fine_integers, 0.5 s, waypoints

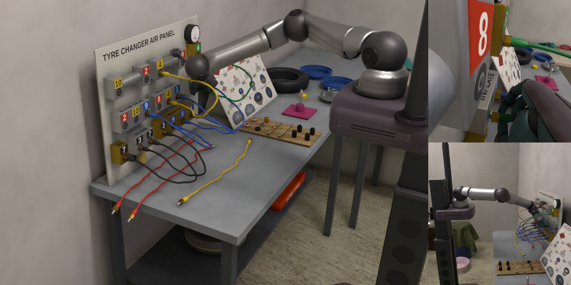R 709 -107 993, 49 -21 -85, -12 -98 17, 1, tips 11 36 105, 18 58 108, 7 45 62, -10 43 56, -22 42 51. Base. Camera -173 1310 1616, 44 -78 -45, -87 -50 1
70913,-10686,99326,28439,-1107,7638,56,1115,3594,10485,1844,5784,10760,667,4515,6245,-1010,4323,5583,-2187,4175,5118,0,0,0

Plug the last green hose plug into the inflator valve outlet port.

70761,-10532,99345,28462,-950,7721,0,1876,4955,9808,2147,4151,9850,669,4517,6237,-1041,4263,5591,-2137,4124,5155,113,-1,12
